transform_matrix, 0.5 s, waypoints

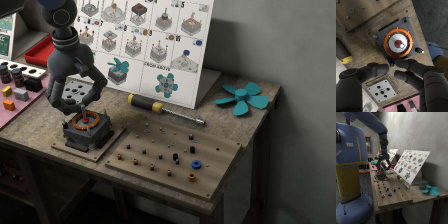R 596 64 50, -1 0 -100, -90 -44 1, 12, tips 0 -18 159, 15 16 161, -15 16 160. Camera 787 -917 766, 2 79 -62, 99 -9 -7
matrix: 0.440 -0.898 -0.011 0.596 -0.898 -0.440 -0.004 0.064 -0.001 0.011 -1.000 0.050; gripper: 0.012; thumb: 0.000 -0.018 0.159; index: 0.015 0.016 0.161; middle: -0.015 0.016 0.160

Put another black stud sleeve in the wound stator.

matrix: 0.440 -0.898 -0.011 0.600 -0.898 -0.440 -0.004 0.062 -0.001 0.011 -1.000 0.080
